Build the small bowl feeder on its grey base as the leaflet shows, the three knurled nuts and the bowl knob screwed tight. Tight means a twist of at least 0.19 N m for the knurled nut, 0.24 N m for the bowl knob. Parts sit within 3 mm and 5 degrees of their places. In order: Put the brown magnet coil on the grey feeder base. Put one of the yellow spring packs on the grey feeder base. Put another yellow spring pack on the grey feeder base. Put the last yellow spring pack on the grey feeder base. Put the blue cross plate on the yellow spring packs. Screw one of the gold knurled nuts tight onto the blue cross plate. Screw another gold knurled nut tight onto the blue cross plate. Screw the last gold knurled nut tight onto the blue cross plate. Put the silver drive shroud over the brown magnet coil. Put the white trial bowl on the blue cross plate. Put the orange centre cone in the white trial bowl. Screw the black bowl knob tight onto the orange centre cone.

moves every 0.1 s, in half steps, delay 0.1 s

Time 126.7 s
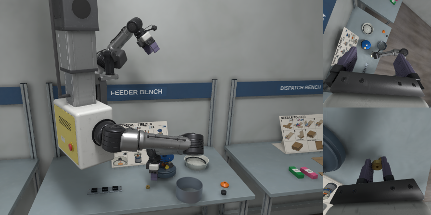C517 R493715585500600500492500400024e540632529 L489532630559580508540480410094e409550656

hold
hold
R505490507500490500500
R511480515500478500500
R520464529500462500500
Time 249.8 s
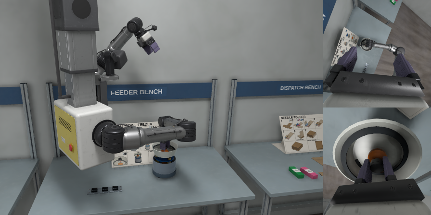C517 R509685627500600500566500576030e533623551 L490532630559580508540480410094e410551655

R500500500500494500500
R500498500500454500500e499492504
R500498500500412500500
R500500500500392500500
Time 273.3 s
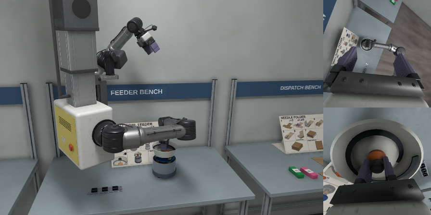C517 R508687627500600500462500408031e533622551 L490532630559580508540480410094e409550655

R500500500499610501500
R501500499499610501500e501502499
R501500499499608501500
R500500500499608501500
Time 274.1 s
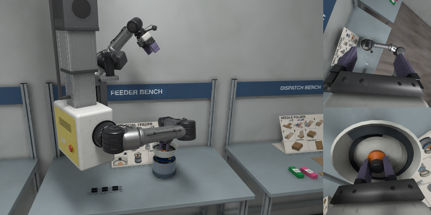C517 R508687627500600500410500544031e533622552 L490532630559580508540480410094e410551654

R500500500500610500500e501502496
R500500500500610500500
R500500500500610500500
R500500500500612500500e500502500
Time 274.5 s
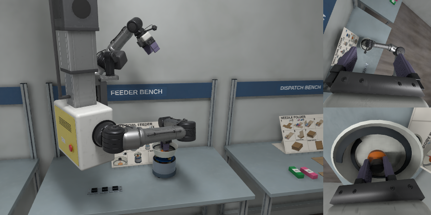C517 R508687627500600500469500595030e533623551 L490532630559580508540480410094e410551655

R500500500500614500500
R500500500500606500500
R500500500500566500500
R499500501500524500500
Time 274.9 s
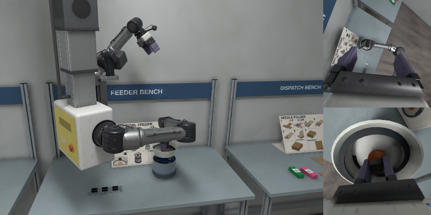C517 R508687627500600500547500588031e533625551 L490532630559580508540480410094e410551655

hold
R500500500500504500500
hold
R500500500500504500515
R500500500500502500509
hold
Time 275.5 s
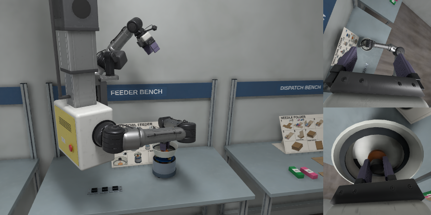C517 R508687627500600500555500583030e533625551 L490532630559580508540480410094e410551655

hold
R500500500500502500500
hold
hold
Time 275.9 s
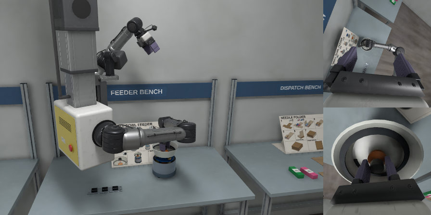C517 R508687627500600500556500583039e533625551 L490532630559580508540480410094e410551655

hold
R500492500
R500482500e500486503
R500468500e501476501
R497456497e504470496
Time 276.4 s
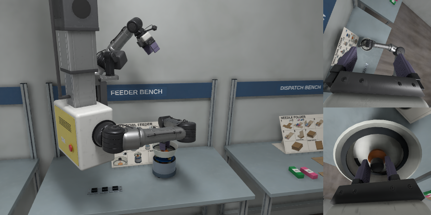C517 R508685627500600500556500583039e533624551 L490532630559580508540480410094e410551655

R494440489
R492430479
R486424468
R480426460500500500531
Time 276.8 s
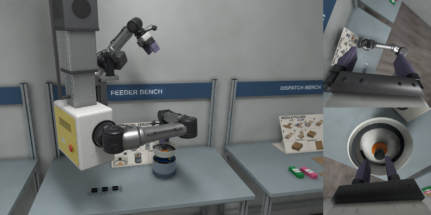C517 R507672625500600500556500583039e535616549 L490532630559580508540480410094e410551654

R479432458
R481440461
R486456471499500501500
R492474482
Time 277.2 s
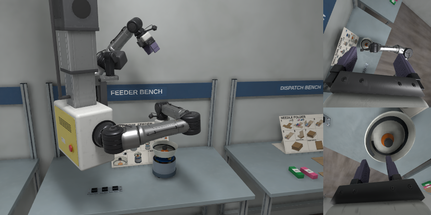C517 R503658616500600501556499583047e537608542 L490532630559580508540480410094e410551655

R494488492e500488497
Re499492501
hold
hold
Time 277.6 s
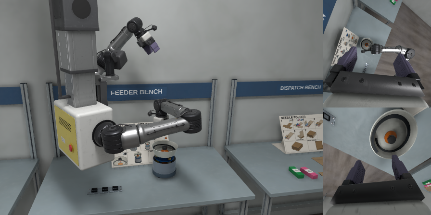C517 R502654614500600500556500583070e538606540 L490532630559580508540480410094e410551655

hold
hold
hold
hold
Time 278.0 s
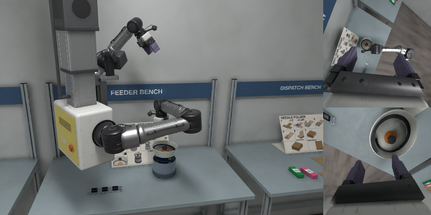C517 R502654614500600500556500583070e538606540 L490532630559580508540480410094e410551655

hold
hold
hold
hold
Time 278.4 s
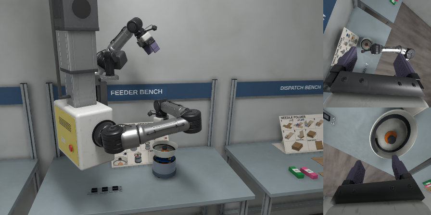C517 R502654614500600500556500583070e538606540 L490532630559580508540480410094e410551655

done
